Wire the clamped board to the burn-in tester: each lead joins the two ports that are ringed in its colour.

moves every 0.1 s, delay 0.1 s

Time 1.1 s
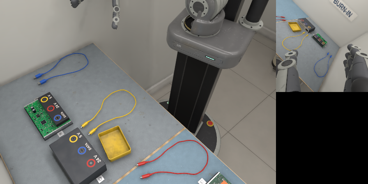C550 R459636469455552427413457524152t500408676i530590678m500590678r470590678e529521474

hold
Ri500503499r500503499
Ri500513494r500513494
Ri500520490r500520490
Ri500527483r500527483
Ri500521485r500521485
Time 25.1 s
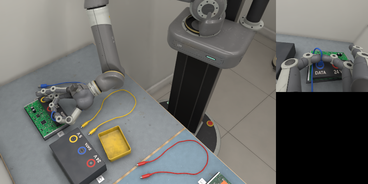C550 R420694383416530455449484584000t500485655i530594676m500508658r470595676e468586458

R499508505
R499511504
R499516504
R499519504
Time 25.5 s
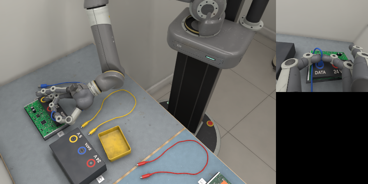C550 R420694383416530455449484584000t500485655i530594676m500508659r470595676e468585458

R499522504
hold
hold
hold
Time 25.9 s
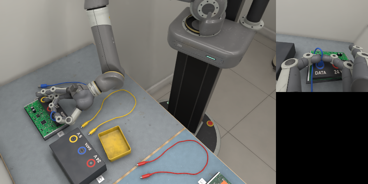C550 R420695383416530455449484584000t500486655i530594676m500508659r470595676e468586458

R500511503t500517491i500503498m500471479r500503499
R500502501t500507497i500515492m500486490r500513493
R499500500t500496501i500521488m500505499r500521488
Rt500491503i500522486m500513501
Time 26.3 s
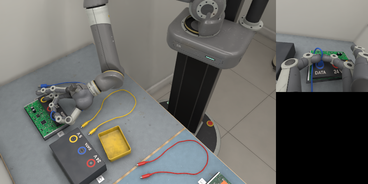C550 R420694383416532456449484585001t500485655i530607670m500509659r470607670e468584458

Rt500490503i500517487m500514501r500516489
Rt500491503r500511491
R500500499t500495502m500503501
Rt500499500
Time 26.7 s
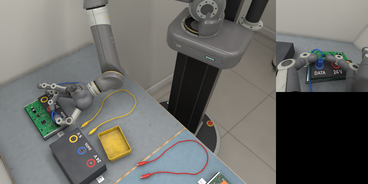C550 R419694383416531456449482584024t500475658i530624657m500522660r470622660e468585458

Rt500501500r500505496
Rt500499500i500501500m500502500r500503497
R501500501t500496500m500505499r500503497
R503499502
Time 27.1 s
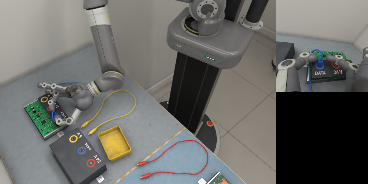C550 R420694383416531456449482584026t500475658i530626656m500524660r470624658e468585458

R506497503502498500500m500503500
R508495505504496501500
R508491508507490501500
R509488509512484501500
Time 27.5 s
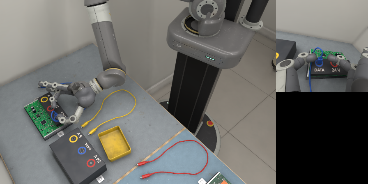C550 R422693385418532453445478581031t500472658i530625657m500526660r470625657e469582458

R507485510516479503500
R506484510517475504500
R505484511517473506500
R504483511517472508500e519466490
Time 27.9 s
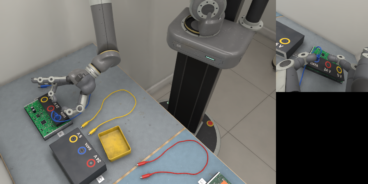C550 R426685389437541435423456546031t500472658i530625657m500526660r470625657e478560455

R504483509516472509500
R505483508514472510500
R507485508513472511500
R510486506512472513500
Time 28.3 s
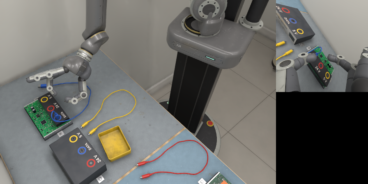C550 R429678393460549423422437501031t500472658i530625657m500526660r470625657e485550452

R513491502511472515500
R515496499509472516500
R516502497508472516500
R515506496508473517500
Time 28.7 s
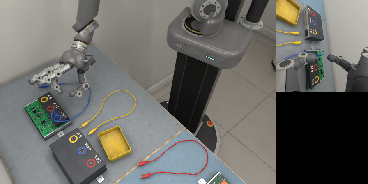C550 R435676393479553418443425466031t500472658i530625657m500526660r470625657e487548449

R514509495507474519500
R513511494506475520500
R512513494505476520500
R511513494505477521500
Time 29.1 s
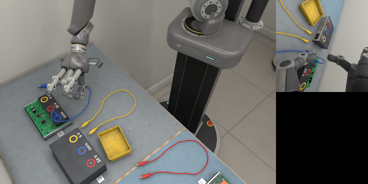C550 R442681391496558419492419443031t500472658i530625657m500526660r470625657e484551443

R511514493506477522500
R510515492506477523500
R508515493506478523500
R507515493506479524500
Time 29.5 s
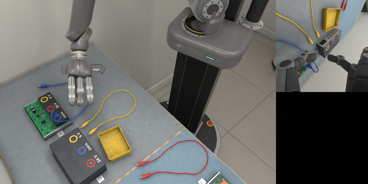C550 R447687388502563423534427441031t500472658i530625657m500526660r470625657e483552438

R507516493506480524500
R506517493507480525500
R505517493508480525500
R504516493509480524500
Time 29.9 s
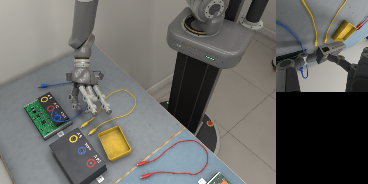C550 R449695385500572430579457456031t500472658i530625657m500526660r470625657e484554428

R503515494509482522500
R502513495508484519500
R501509497506488513500
R501505498504492508500
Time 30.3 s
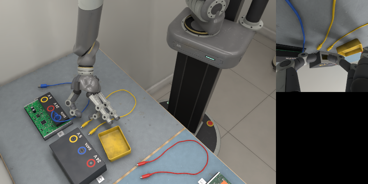C550 R450701383495578438595486474031t500472658i530625657m500526660r470625657e486554420

R500502499502497504500
R500500499501499502500
hold
hold
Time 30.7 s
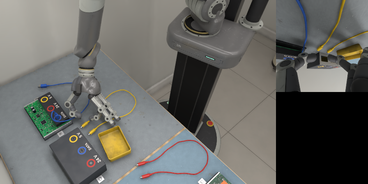C550 R450702383494579439597490477031t500472658i530625657m500526660r470625657e487554418

hold
R501505501500502499500
R501510501500503499500
R500513501
R499514501500502500500e494512495
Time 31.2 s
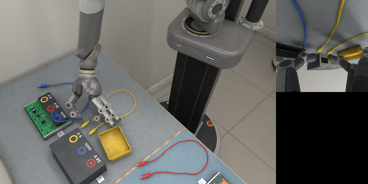C550 R450704383493579440596489475031t500472658i530625657m500526660r470625657e486555418

R500514501
R500512500
R501507499
R501503500t500499501
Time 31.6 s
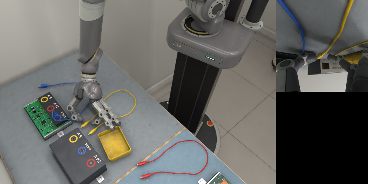C550 R450710383492579440596490473031t500472657i530625657m500526660r470625657e484560417

hold
R501503500t500498502
Rt500504502m500496500
Rt500504501m500495500
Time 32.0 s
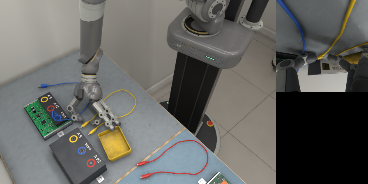C550 R450710384491579440596491473030t500473657i530625657m500526660r470625657e484560417

Rt500504501m500495500
R502504499t500504500m500495500
Rm500495500
Rm500495500
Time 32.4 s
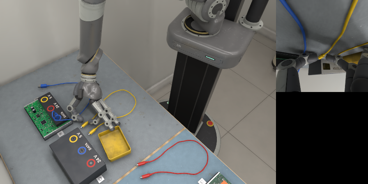C550 R449710384491579440596491473022t500475657i530625657m500520660r470625657e484560417

Rt500504500m500495500
Rm500495500
Rt500504501m500495500
Rt500505501m500499500
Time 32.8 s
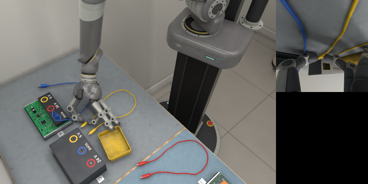C550 R449710384491579440596491473013t500477657i530625657m500514660r470625657e484560417

Rm500501500
Rt500505500
Rt500505500
Rt500505500
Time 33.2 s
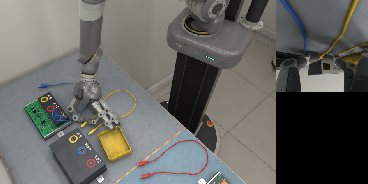C550 R449710384491579440596491473010t500481657i530625657m500514660r470625657e484560417

hold
Rt500504501
Rt500502499i500499501m500494497r500499501
Ri500498502r500497503
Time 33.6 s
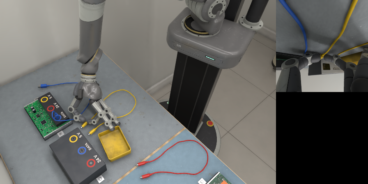C550 R450710384491579440596490473007t500484657i530625657m500514660r470625657e483560417

Ri500497503r500495504
Rt500502499i500496503m500494497
Rt500503499i500496503r500497503
Ri500496503m500493497r500497503
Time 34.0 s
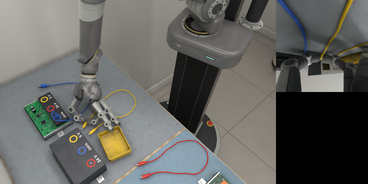C550 R450710384492579440596490473006t500483657i530624658m500512659r470620661e483561417

R501502499t500504499i500492506r500496503
R501501499t500505498i500493506m500492496r500499501
R501500499t500506498m500491495
Ri500494505m500490495r500499501
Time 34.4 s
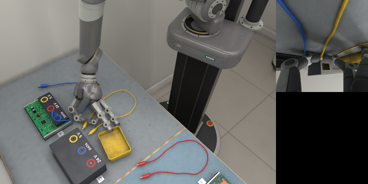C550 R450710384492579440596489473005t500484657i530621660m500512659r470618663e484560417

Rt500507497i500493505r500499500
R500500499t500508496m500489494
R500499499i500492506m500488493
R499497499
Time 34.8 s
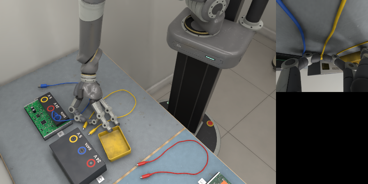C550 R450710384493579440596489473005t500484658i530619661m500512660r470613667e484560417

R499494500t500509495m500486492r500504497
R500491500t500510495i500494504m500485492
R500489500i500495503m500484491
R500489500t500511494i500494504r500502499
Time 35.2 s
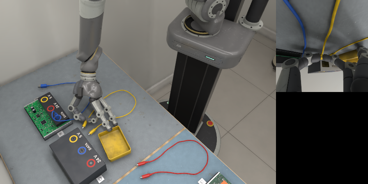C550 R450707383492579440596489473004t500484658i530612667m500512660r470614666e485558417

R500490500t500511493i500493505m500483490r500498501
Ri500492505r500496503
Ri500492505r500494504
Ri500494503r500494504
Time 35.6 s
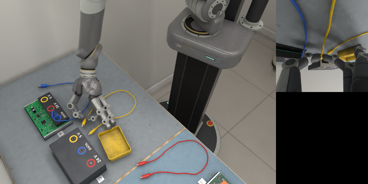C550 R450703384492579440596489473004t500484658i530604672m500511660r470612668e487555418

Ri500495502r500497502
R500499500r500496502
R500498500i500496502
R500496500
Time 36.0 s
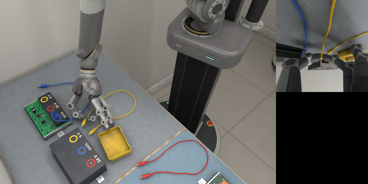C550 R450703384492579440596489473004t500484658i530597675m500511660r470605672e487555418

R500492501r500496502
R500489503500502499500r500495503
R501486506500508495500
R501483507501513492500
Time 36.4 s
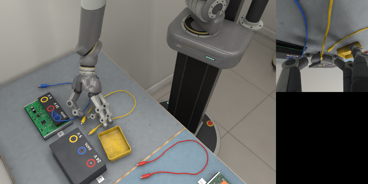C550 R450698385491580440594486468004t500484658i530595676m500511660r470600674e490550419

R501482508502520489500t500513492m500482488
R501483507501525487500t500515491m500478486
R502483507501528485500t500517489m500475483
R501483508501530485500t500518488m500474482r500500499
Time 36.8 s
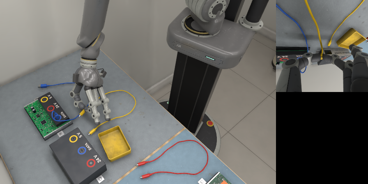C550 R451692388487582445577473442004t500484659i530595676m500512660r470599675e495544421

R501483508500530486500t500519487i500501499m500472480r500501499
R502483507499531487500t500520487i500503498r500501499
R501482507499531487500t500520486m500471479r500499500
R501482506498531488500t500521485i500503499r500499500
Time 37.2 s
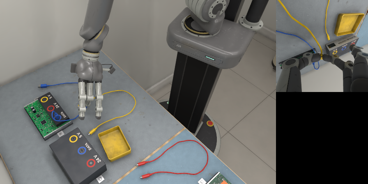C550 R451684391480586453534461415004t500484659i530596675m500511660r470599674e503535424

R502482506497531489500m500471478
R502482505496531489500
R502482503495531490500t500522483i500499500m500470477
R501483499494532491500
